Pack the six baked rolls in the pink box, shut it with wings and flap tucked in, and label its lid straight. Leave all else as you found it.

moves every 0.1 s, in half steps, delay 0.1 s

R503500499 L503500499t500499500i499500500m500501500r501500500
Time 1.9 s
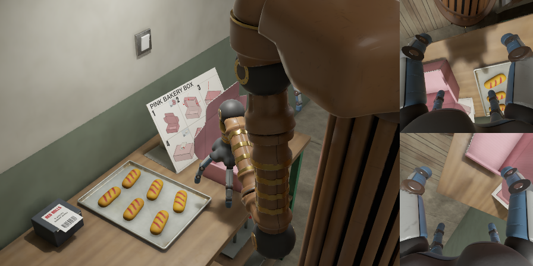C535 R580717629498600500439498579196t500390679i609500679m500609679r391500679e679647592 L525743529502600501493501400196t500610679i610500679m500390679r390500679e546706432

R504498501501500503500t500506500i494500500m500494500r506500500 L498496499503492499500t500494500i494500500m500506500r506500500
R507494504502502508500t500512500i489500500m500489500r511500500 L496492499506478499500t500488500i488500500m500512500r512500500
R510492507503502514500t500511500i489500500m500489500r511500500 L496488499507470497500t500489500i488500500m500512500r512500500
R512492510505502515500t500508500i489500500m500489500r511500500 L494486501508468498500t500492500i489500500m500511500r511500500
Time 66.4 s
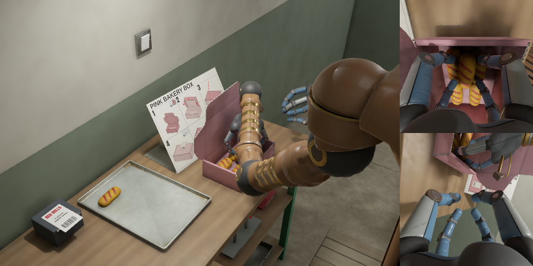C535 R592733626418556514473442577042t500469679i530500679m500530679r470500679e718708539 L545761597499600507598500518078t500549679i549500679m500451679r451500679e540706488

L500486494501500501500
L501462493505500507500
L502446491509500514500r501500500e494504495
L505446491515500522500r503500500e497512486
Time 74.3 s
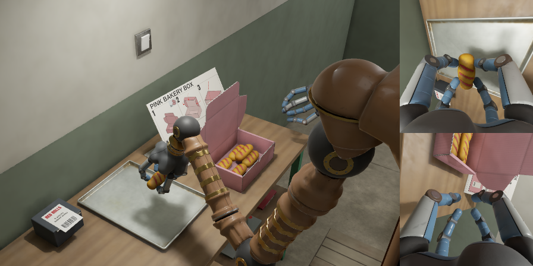C535 R592733626418556514473442577042t500469679i530500679m500530679r470500679e718708539 L466740528463589526591530527054t500537678i538500678m500463678r463500678e537730434

L609486489506500511500i500500501m500499500r500499500
L609488500505502510500
L605490513502502507500t500500501
L599496532i500500499r499500500
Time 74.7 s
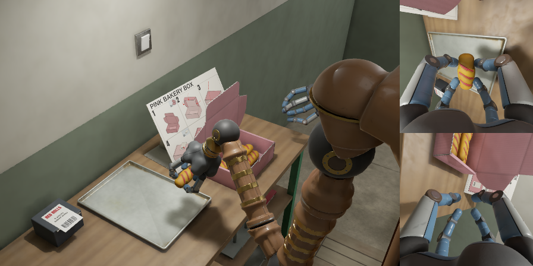C535 R592733626418556514473442577042t500469679i530500679m500530679r470500679e718708539 L488737527457585530589536528055t500537678i538500679m500462678r462500678e558735428

L592502547497500500500
L582506562494500497500r500500501
L569508575494502495500m500501500r501500500e429484557
L561512584493502493500
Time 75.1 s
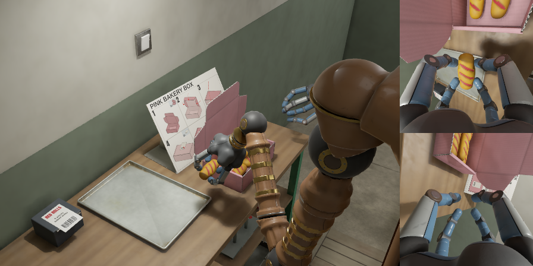C535 R592733626418556514473442577042t500469679i530500679m500530679r470500679e718708539 L510737540456585528589537527056t500538679i539500678m500462678r461500679e557734432

L554514586491500489500i500500501
L554512588491502489500
L553510587491502489500
L548510577494502489500i499500500
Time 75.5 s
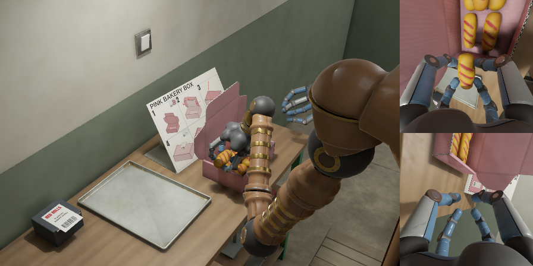C535 R591733626418556514473442577042t500469679i530500679m500530679r470500679e718708539 L523741560460589521591535524056t500538679i539500679m500462678r461500679e542728450

L539506566495502490500
L529504548495502493500
L520502532e489476539
L510502515501500496500e492486520
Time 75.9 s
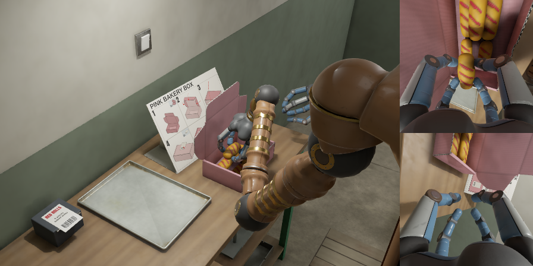C535 R592733626418556514473442577042t500469679i530500679m500530679r470500679e718708539 L531743573465592516592532522056t500538679i539500679m500462678r461500679e538720466

L502500504501500496500
hold
hold
L494514497494500489500
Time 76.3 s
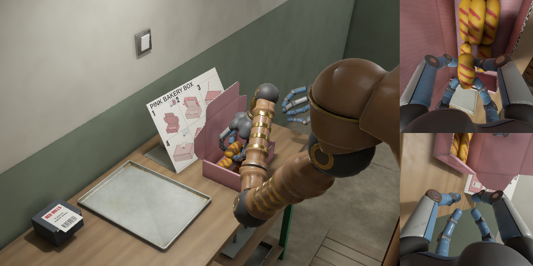C535 R592733626418556514473442577042t500469679i530500679m500530679r470500679e718708539 L532743575466593516593530522056t500538679i539500679m500462678r461500679e537718469

L492530500486500479500
L489538500485502475500
L490540499483502474500
L492540500485500475500
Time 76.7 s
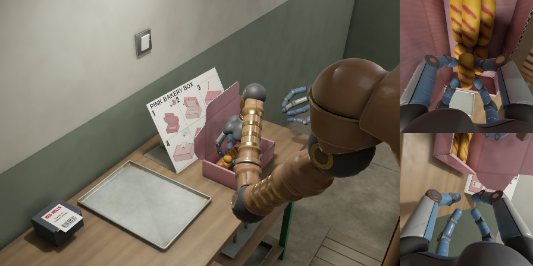C535 R592733626418556514473442577042t500469679i530500679m500530679r470500679e718708539 L531751575481598507597518519056t500538679i539500679m500462678r461500679e535716471

L493540499486500479500
L494534497492500488500
L497526497
L498514496
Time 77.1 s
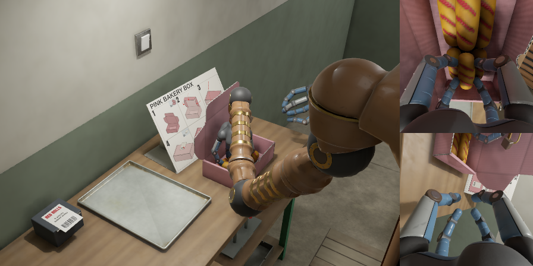C535 R592733626418556514473442577042t500469679i530500679m500530679r470500679e718708539 L530760575493600498598507518056t500538679i539500679m500462678r461500679e534714474

hold
hold
hold
L500500497r501500500
Lt500502500i502500500m500498501r498500501
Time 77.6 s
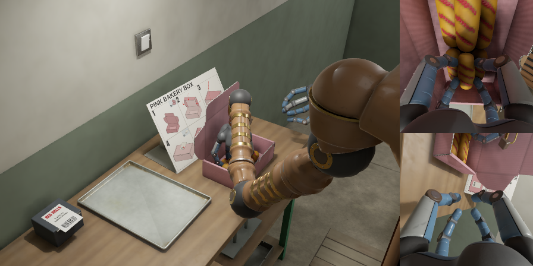C535 R592733626418556514473442577042t500469679i530500679m500530679r470500679e718708539 L530761575493600499598507518056t500538679i539500679m500462678r461500679e534714474

Lt500508500i506500500m500493501r493500501
Lt500511500i509500500m500489501r490500500
Lt500510500i508500500m500491500
Lt500507500
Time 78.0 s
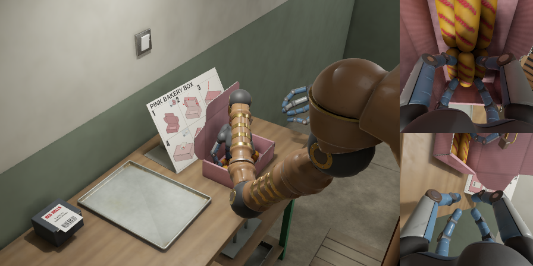C535 R592733626418556514473442577042t500469679i530500679m500530679r470500679e718708539 L530761575493600499598507518073t500546679i546500679m500454679r454500679e535714474

Lt500504500
hold
L500494497
L503474497503500506500
L504452498507500510500t500499500
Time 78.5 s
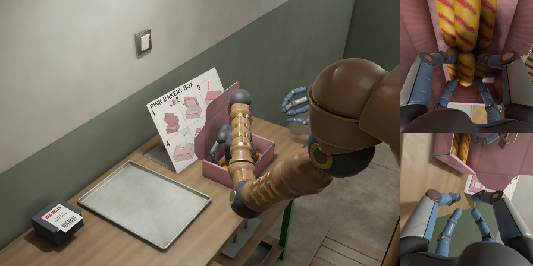C535 R592733626418556514473442577042t500469679i530500679m500530679r470500679e718708539 L530761575493600499598507518081t500551679i549500679m500451679r451500679e534714474

L507446495512500517500t500498500
L507448493517500526500e502512483
L508450488521502530500e505518474
L504452481522504529500e509522464
